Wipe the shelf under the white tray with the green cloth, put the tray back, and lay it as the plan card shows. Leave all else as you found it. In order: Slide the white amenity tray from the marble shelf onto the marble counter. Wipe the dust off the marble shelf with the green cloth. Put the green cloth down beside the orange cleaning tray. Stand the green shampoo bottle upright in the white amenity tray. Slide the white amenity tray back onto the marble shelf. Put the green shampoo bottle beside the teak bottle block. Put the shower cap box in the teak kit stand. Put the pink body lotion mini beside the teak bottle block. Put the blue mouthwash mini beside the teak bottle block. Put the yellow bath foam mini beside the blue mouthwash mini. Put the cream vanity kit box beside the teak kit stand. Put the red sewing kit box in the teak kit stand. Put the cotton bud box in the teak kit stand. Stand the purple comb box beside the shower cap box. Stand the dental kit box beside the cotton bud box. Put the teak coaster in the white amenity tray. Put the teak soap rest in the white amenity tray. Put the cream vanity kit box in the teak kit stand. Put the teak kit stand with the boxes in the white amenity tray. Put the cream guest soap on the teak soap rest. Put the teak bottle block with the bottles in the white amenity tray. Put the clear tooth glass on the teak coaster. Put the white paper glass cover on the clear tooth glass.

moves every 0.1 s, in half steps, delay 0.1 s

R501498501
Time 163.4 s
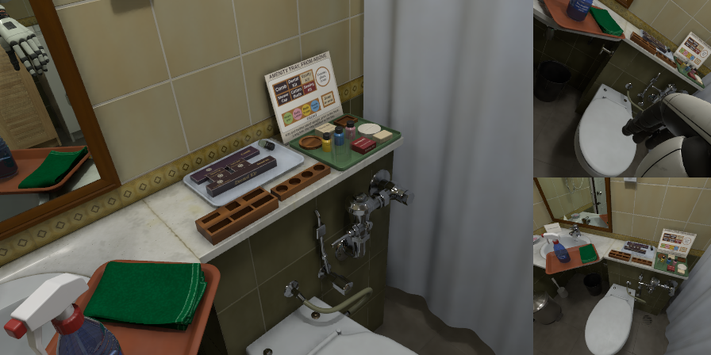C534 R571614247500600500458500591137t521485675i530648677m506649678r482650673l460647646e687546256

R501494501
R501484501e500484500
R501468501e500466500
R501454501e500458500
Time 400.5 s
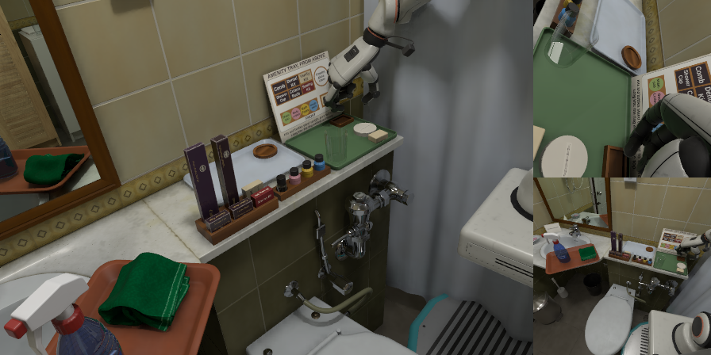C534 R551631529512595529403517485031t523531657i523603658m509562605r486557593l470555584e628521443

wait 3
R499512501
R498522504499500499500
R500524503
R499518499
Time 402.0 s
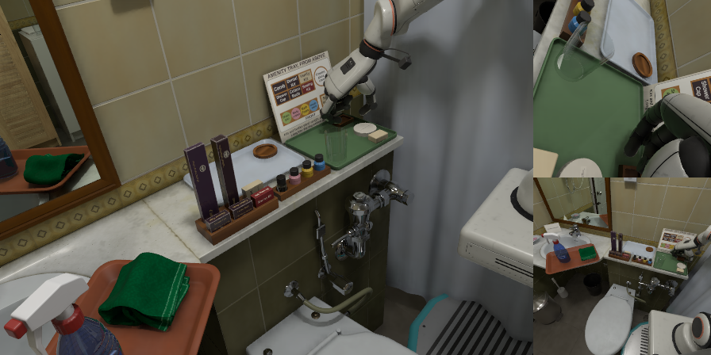C534 R547636519512595529403517485031t523531657i523603658m509562605r486557593l470555584e628520440

R492500470
R490498471
R490498471
R493496474
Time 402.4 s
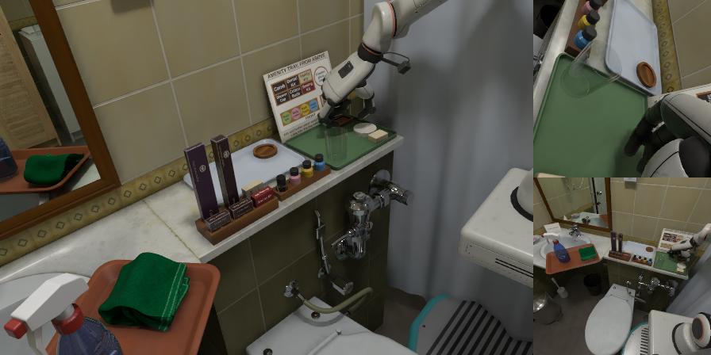C534 R545636512513595529403518485031t523531657i523603658m509562605r486557593l470555584e630519437

R497480484
R500468497
R503476503
hold
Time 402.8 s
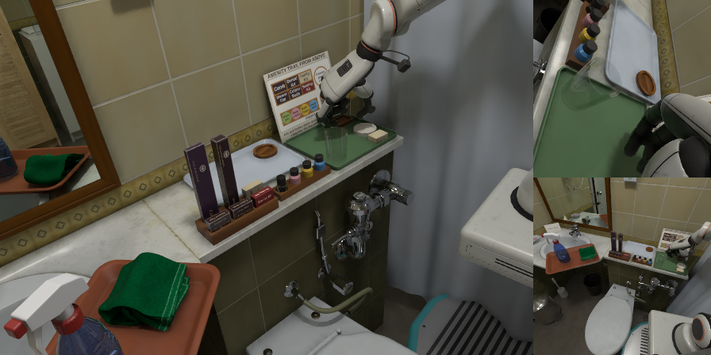C534 R544632510512595529403517485031t523531657i523603658m509562605r486557593l470555584e632519435

R501498499
R501498499
R501496499t501503498i501497498
R500482500t501508498i501492498
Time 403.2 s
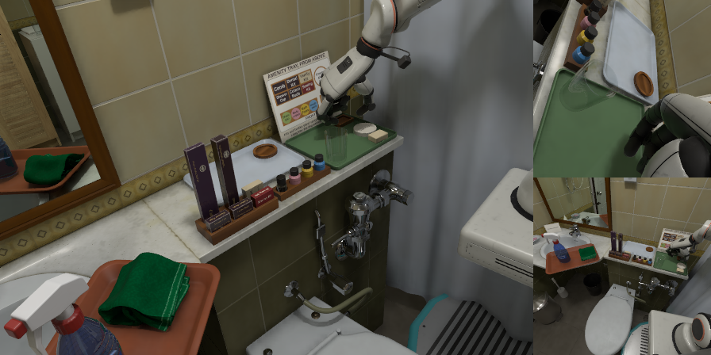C534 R544632510513595529403517485030t523531656i523602658m509562605r486557593l470555584e632519435

R499470501499496501500t501512499i501489499
R494470503494488503500i502489500
R489482502489482502500t501507500i501495500
R481492503483478502500t500496499i500499499
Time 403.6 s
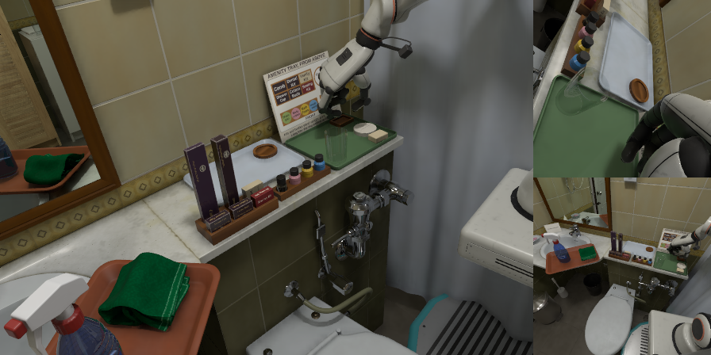C534 R542626510508597524405515474011t524544655i525590657m509562605r486557593l470555584e631519436

R478500506483474502500t500498499i500497499m500500499r500501499l501500499
R478508506481472503500t500498500i500497500m500500501r500500501l501500500
R477512504481474503500t500505500m500500501
R478518506481474503500t500503499i500499499m500500501r500500501
